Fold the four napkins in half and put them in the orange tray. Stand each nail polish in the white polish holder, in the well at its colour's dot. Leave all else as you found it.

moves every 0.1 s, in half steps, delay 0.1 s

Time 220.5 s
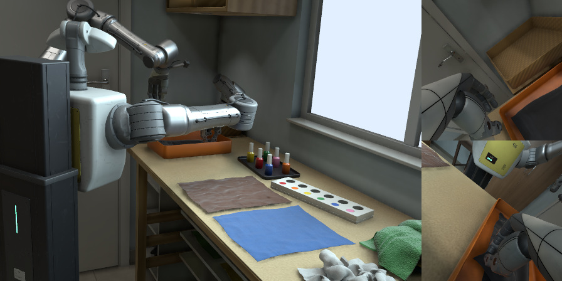C515 R505619701500600500410500456000t518543632i518559633m507548568r489546560e528571631 L454580700503600493541493409026t515470634i525429635m507428635r489428632e379499687

R494468514t500506498
R492468516t500506498
R494470516t500506498
R494472518t500506498
R492472520t500506498
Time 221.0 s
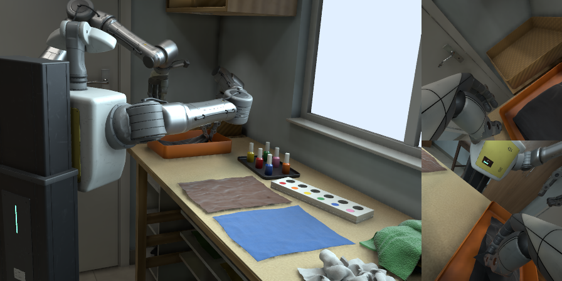C515 R504611706500600500410500456000t518543632i518559633m507548568r489546560e523567636 L454581700503600493541493409026t515470634i525429635m507428635r489428632e379499687

R492472522t500506498
R490474522t500506498
R492480518t500506498
R492484514t500506498
R494488510t500506498
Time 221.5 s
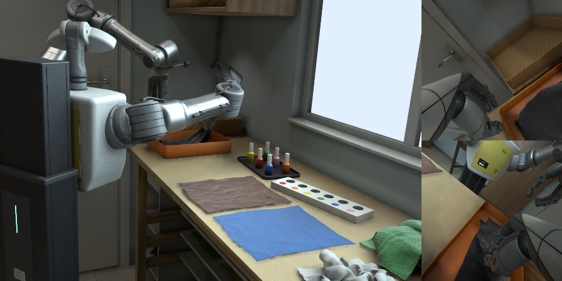C515 R503605711500600499410499456000t518543632i518559633m507548568r489546560e515563642 L454581700503600493541493409026t515470634i525429635m507428635r489428632e379499687

R496490506t500506498
R498494500t500506498
Rt500506498
Rt500506498
Rt500506498
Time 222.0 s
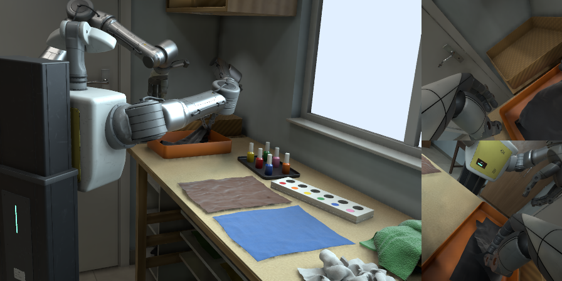C515 R502604713500600500410500456000t518543632i518559633m507548568r489546560e514562643 L454581700503600493541493409026t515470634i525429635m507428635r489428632e379499687

Rt500506498
Rt500506498
R496500496t500506498
R494504496t500506498
R494510496t500506498
R492514496t500506498
R490518494t500506498e500508502
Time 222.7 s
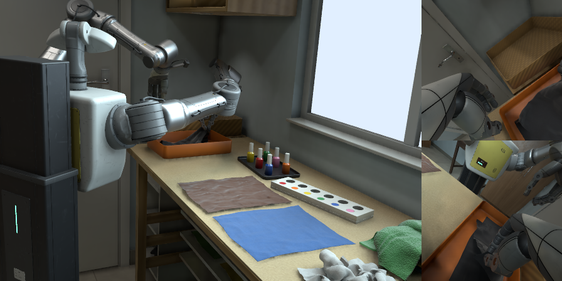C515 R502606713500600500410500456000t518543632i518559633m507548568r489546560e514563643 L454581700503600493541493409026t515470634i525429635m507428635r489428632e379499687

R488520494t500506498e502508496
R488520494t500506498
R488522494t500506498
R490524492t500506498
R492522492t500506498
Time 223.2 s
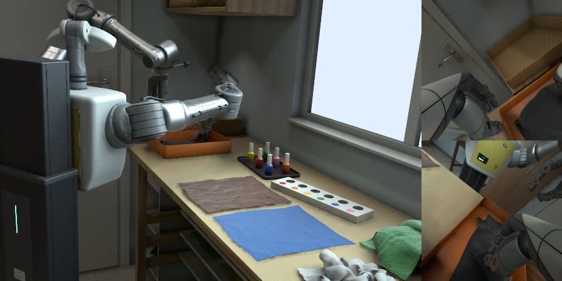C515 R499612712500600500410500456000t518543632i518559633m507548568r489546560e517566641 L454581700503600493541493409026t515470634i525429635m507428635r489428632e379498687

R492522490t500506498
R492522486t500506498
R496522484t500506498
R498522484t500506498
R500520486t500506498
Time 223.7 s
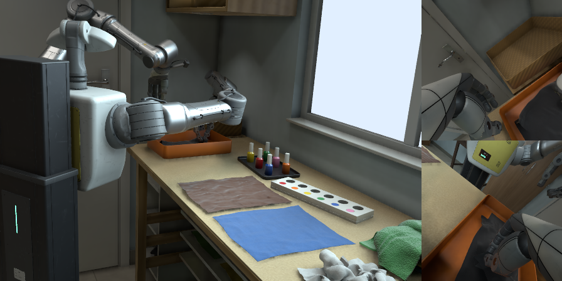C515 R498619709500600500410500456000t518543632i518559633m507548568r489546560e521571638 L454580700503600493541493409026t515470634i525429635m507428635r489428632e379498687

R502518490t500506498
R508518496t500506498
R512514500t500506498
R510510500t500506498
R508506500t500506498
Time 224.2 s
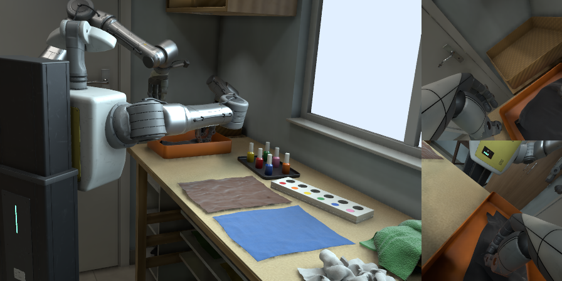C515 R500623708500600500410500456000t518543632i518559633m507548568r489546560e521574637 L454581700503600493541493409026t515470634i525429635m507428635r489428632e379498687

R504502500t500506498
Rt500506498
R500498498t500506498
Rt500506498
Rt500506498
Rt500506498
Rt500506498
Rt499500500i499500500m500500502r500499503
Rt498490501i499510501m500500505r500499506
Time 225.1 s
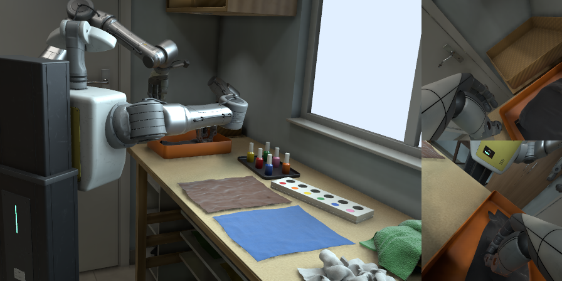C515 R501624708500600500410500456000t518543632i518559633m507548568r489546560e521574637 L454581700503600493541493409026t515470634i525429635m507428635r489428632e379498687

Rt497483502i498517502m500497509r500497510
Rt497483502i498516502m500499509
Rr500499505
Rm500501504
hold
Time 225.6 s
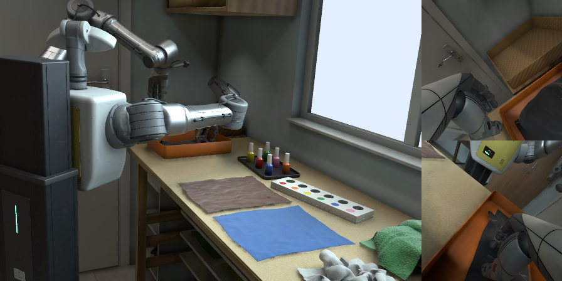C515 R501624708500600500410500456020t514525634i516577636m507547579r489544571e521574637 L454581700503600493541493409026t515470634i525429635m507428635r489428632e379498687

hold
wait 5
R500490498
R502482500
R502474500
R502468500
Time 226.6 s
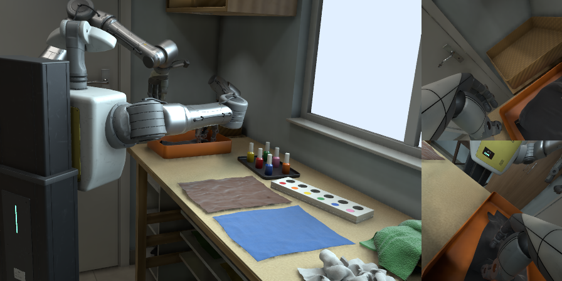C515 R502621709500600500410500456021t514524634i516577636m507547580r489544571e521572638 L454581700503600493541493409026t515470634i525429635m507428635r489428632e379498687

R500462500e492474508 Le504506504
R498460498
R494458494
R492458492
R488458490
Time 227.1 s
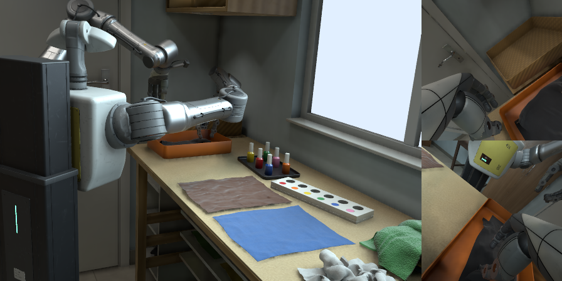C515 R502612708500600500410500455021t514524634i516577636m507547580r489544571e521567638 L454581700503600493541493409026t515470634i525429635m507428635r489428632e379498687

R482460486
R476462484
R474464482
R476468482
R478474482
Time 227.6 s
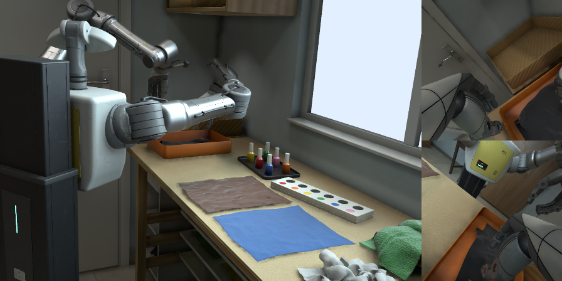C515 R496602705500600500410500456021t514524634i516577636m507547580r489544571e524563635 L454581700503600493541493409026t515470634i525429635m507428635r489428632e379498687

R480482486e502488494
R484486490
R490490494
hold
hold
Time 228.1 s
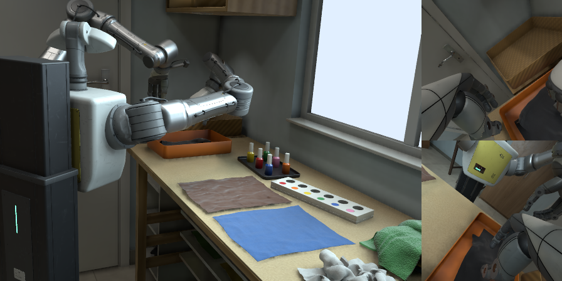C515 R493599703500600500410500456021t514524634i516577636m507547580r489544571e525560633 L454580700503600493541493409026t515470634i525429635m507428635r489428632e379499687

hold
Rt500503500i500503500m499500501 L498498498
Rt503517499i500523499m499501516r500499508
Rt508545492i501551490m496532550r499508536
Rt513567475i509565476m496589547r495553558
Rt513561469i509551474m499610516r493601535
Ri509525483m501583485r493603497
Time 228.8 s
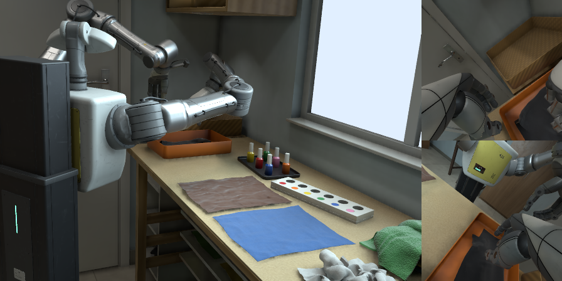C515 R493599703500600500410500456026t524577623i520635622m502602637r487569623e525561633 L454580700503600493541493409026t515470634i525429635m507428635r489428632e379499687

Rt504515487i506509492r496564475
Rt501503497i502498502m501507494
Rt499494502i495476518m500479512r500496504
Rt497478498i490441529m500427517r502452523
Rt494458488i492416522m501396482r506404505
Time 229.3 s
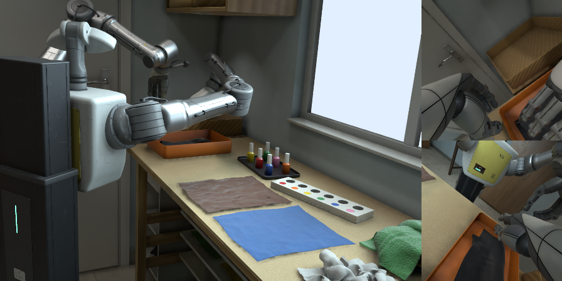C515 R493599703500600500410500456027t529599605i524637621m504647625r481650612e524561633 L454580700503600493541493409026t515470634i525429635m507428635r489428632e379499687

Rt494452482i498424506m502415454r508403463
Rt496467483i501458498m502460452r506439445
Rt499488489i501484497
Rt500495497i500495499m501498492
Rt500498499i500495499m500499495r500500494
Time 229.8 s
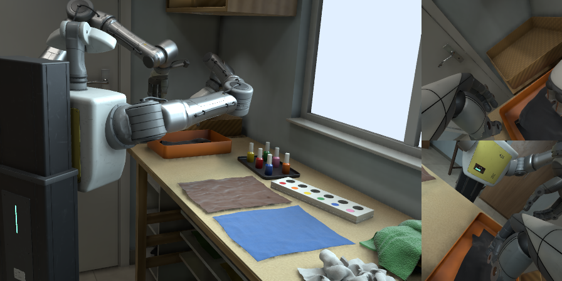C515 R493599703500600500410500456000t523550588i519556636m506548585r489544577e524561633 L454580700503600493541493409026t515470634i525429635m507428635r489428632e379499687

R496500496500500502500r500500496
R492502492
R488506486498500506500
R482510482496500508500
R480514478494500510500
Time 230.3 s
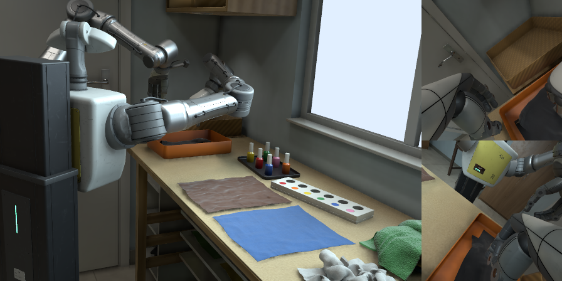C515 R492600701497600499410497456000t522548587i519551634m506547580r489543571e526563632 L454580700503600493541493409026t515470634i525429635m507428635r489428632e378499687

R478518476494500510500
R478520476494502512500
R478522476494502512500
R478524478494500512500
R480524480494500512500
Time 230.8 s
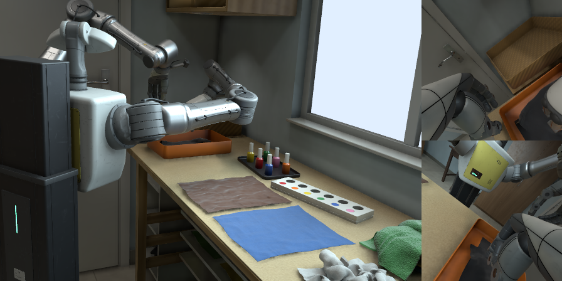C515 R486606695488599494411486457000t522548587i519551634m506547580r489543571e529569629 L454580700503600493541493409026t515470634i525429635m507428635r489428632e378499687

R480526482494500514500
R484526482494500514500
R484528482494500512500
R486528482494500512500e502524496
R486528484494500510500
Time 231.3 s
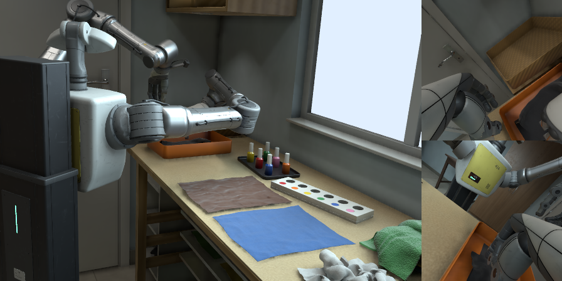C515 R481613691477597489413474458000t522548587i519551634m506547580r489543571e531576627 L454580700503600493541493409026t515470634i525429635m507428635r489428632e379499687

R488528486496500508500
R488532486496500508500
R490532486498500506500
R492532488498500504500
R494528494
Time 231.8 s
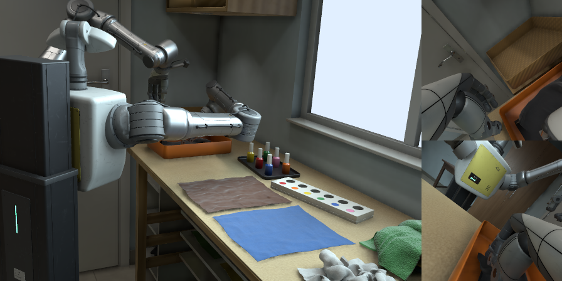C515 R479620688470594485415467459000t522548587i519551634m506547580r489543571e532582625 L454580700503600493541493409026t515470634i525429635m507428635r489428632e379499687

R496522496
R498514498
R498508498
hold
R498502498500500500500
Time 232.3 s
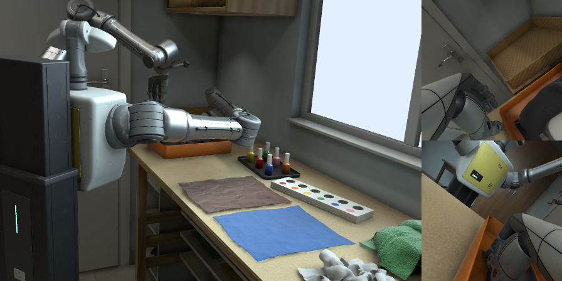C515 R478625687469594485416466459000t522548587i519551634m506547580r489543571e531585625 L454580700503600493541493409026t515470634i525429635m507428635r489428632e379499687

hold
Ri500502501
hold
R494502498
R490502496
R488502494i499502501
R486502494
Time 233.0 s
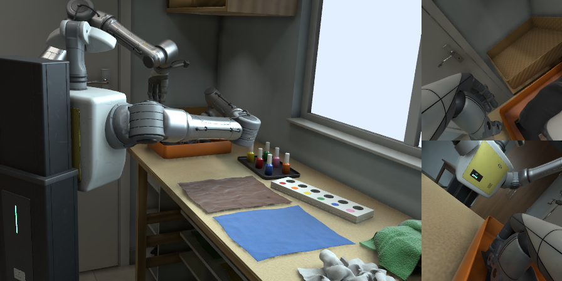C515 R477625687469594485416466459000t522548587i519551634m506547580r489543571e531585625 L454580700503600493541493409026t515470634i525429635m507428635r489428632e379499687

R484502494
R482502494
R480502492i499503501e498500504
R482502492e500498500
R484502494i499504501
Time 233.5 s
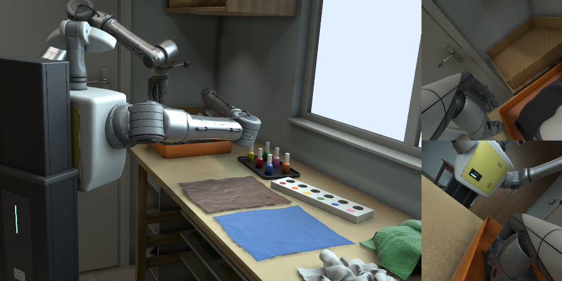C515 R473625685469594485416466459000t522548587i519551634m506547580r489543571e532586624 L454580700503600493541493409026t515470634i525429635m507428635r489428632e379499687

R488502496
R490502496
Ri499504501
hold
Ri499505502
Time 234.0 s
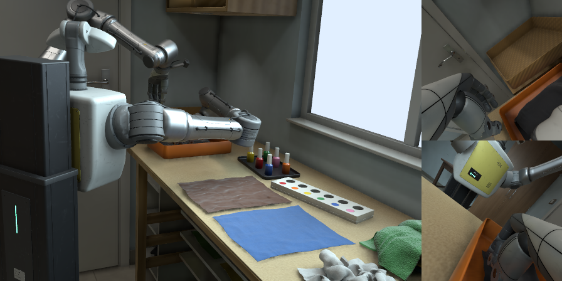C515 R471625685469594485416466459000t522547587i519550634m506547580r489543571e532585624 L454580700503600493541493409026t515470634i525429635m507428635r489428632e379499687

hold
hold
Ri499503501
hold
R496502498i499501500
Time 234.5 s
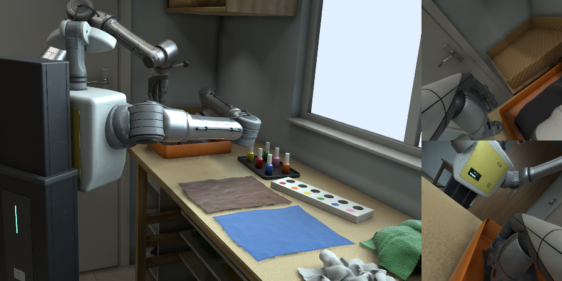C515 R471625685469594485416466459000t522547587i518554635m506547580r489543571e532585624 L454580700503600493541493409026t515470634i525429635m507428635r489428632e379499687

R492502496
R488502496i500499500
R486502494i500499500
R484502494i500499500
R482502494
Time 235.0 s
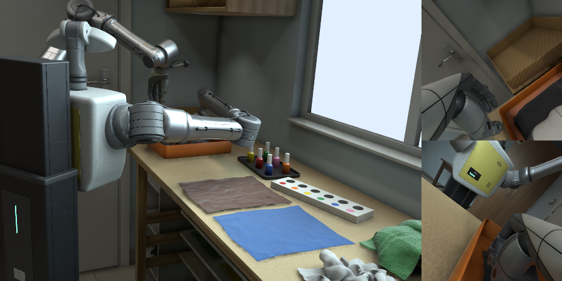C515 R469625684469594485416466459000t522547587i519552634m506547580r489543571e532586624 L454580700503600493541493409026t515470634i525429635m507428635r489428632e379499687

R482502494
R482502494
R486502494i499502501
R490502496
R494502496
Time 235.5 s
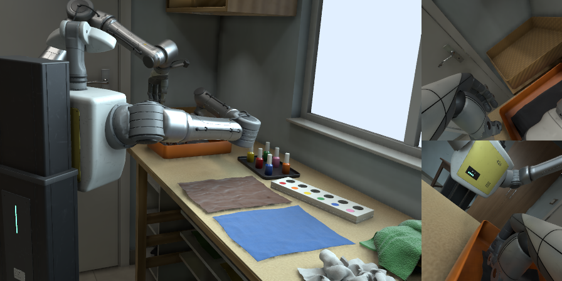C515 R466625683469594485416466459000t522547587i519551634m506547580r489543571e531586624 L454580700503600493541493409026t515470634i525429635m507428635r489428632e379499687

Ri499503501
hold
hold
R498492498i499503501
R498482498
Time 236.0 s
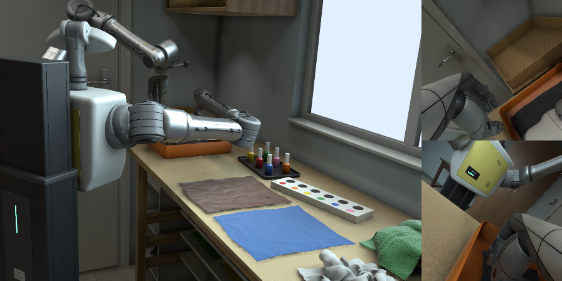C515 R465625683469594485416466459000t522547587i519552635m506547580r489543571e531586624 L454580700503600493541493409026t515470634i525429635m507428635r489428632e379499687

R498468500502500498500i500501500
R500458502502502496500i500498499
R504452504502510494500e506466500
R510450508502518494500i500498500e512460492
R520452512502522492500
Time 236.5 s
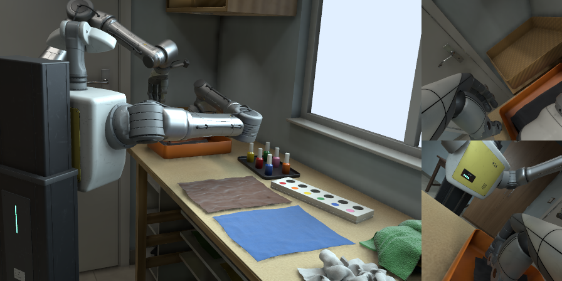C515 R467615684472595488412469464000t522547587i518552635m506547580r489543571e533579623 L454580700503600493541493409026t515470634i525429635m507428635r489428632e379499687

R528452518502524492500
R536454522502526492500
R538456526502524492500i500502501
R540460526502524492500
R540464526502524492500
